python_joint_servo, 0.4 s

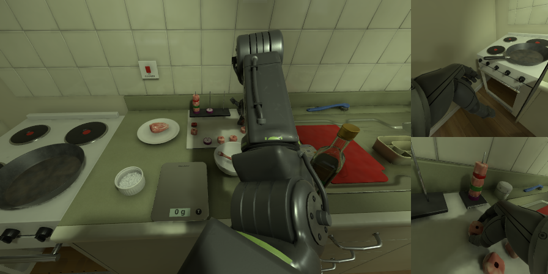R joints 139 49 129 86 -1 -8 -129, 308 -757 25, 39 -9 -91, -24 -97 0, 17, tips 13 18 105, 13 58 105, 5 36 62, -8 34 55, -18 33 50. L joints 113 89 -96 125 87 -60 59, 459 294 211, 9 -46 -88, -98 -18 0, 72, tips 13 3 104, 18 -82 105, 4 -82 105, -11 -82 102, -23 -83 89. Torso joints 748. Base. Head -58 40. Camera 97 -73 498, 41 -65 -64, -85 -53 0
right.servo_j([2.426, 0.861, 2.243, 1.497, -0.016, -0.141, -2.257])
right.gripper.move(0.017)
right.move_thumb(0.013, 0.018, 0.105)
right.move_index(0.013, 0.058, 0.105)
right.move_middle(0.005, 0.036, 0.062)
right.move_ring(-0.008, 0.034, 0.055)
right.move_little(-0.018, 0.033, 0.050)
left.servo_j([1.974, 1.556, -1.682, 2.184, 1.522, -1.042, 1.032])
left.gripper.move(0.072)
left.move_thumb(0.013, 0.003, 0.104)
left.move_index(0.018, -0.082, 0.105)
left.move_middle(0.004, -0.082, 0.105)
left.move_ring(-0.011, -0.082, 0.102)
left.move_little(-0.023, -0.083, 0.089)
torso.move(0.748)
base.move(0.000, 0.000, 0.000)
head.move(-1.011, 0.696)

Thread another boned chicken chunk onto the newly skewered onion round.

right.servo_j([2.501, 0.765, 2.187, 1.503, -0.024, -0.040, -2.234])
right.gripper.move(0.001)
right.move_thumb(0.014, 0.030, 0.102)
right.move_index(0.015, 0.046, 0.102)
right.move_middle(0.005, 0.036, 0.057)
right.move_ring(-0.008, 0.034, 0.052)
right.move_little(-0.017, 0.033, 0.047)
left.servo_j([1.974, 1.557, -1.682, 2.183, 1.523, -1.041, 1.031])
left.move_middle(0.004, -0.083, 0.105)
head.move(-1.009, 0.697)
